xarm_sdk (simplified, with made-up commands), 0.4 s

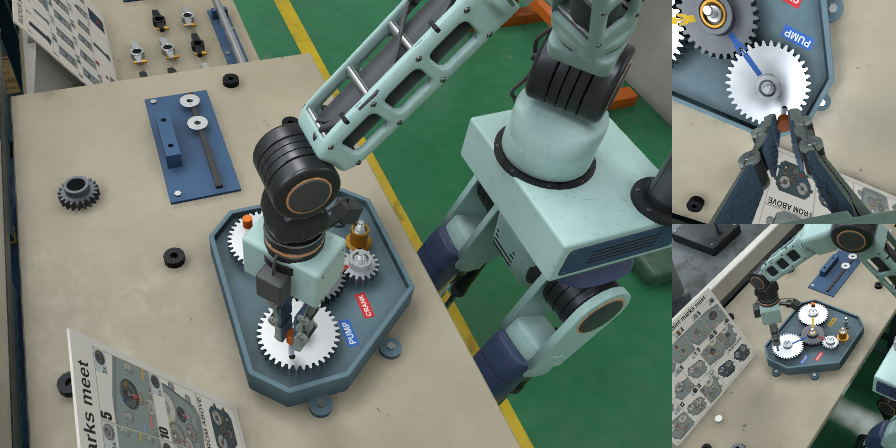R 461 138 117, -1 0 -100, -64 76 0, 13. Base. Camera 605 551 828, -27 -60 -75, -94 34 7
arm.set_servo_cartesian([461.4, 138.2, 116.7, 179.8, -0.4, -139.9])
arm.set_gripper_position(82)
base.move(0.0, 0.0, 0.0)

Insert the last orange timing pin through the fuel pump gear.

arm.set_servo_cartesian([460.4, 138.5, 91.2, 179.5, 0.1, -139.9])
arm.set_gripper_position(0)
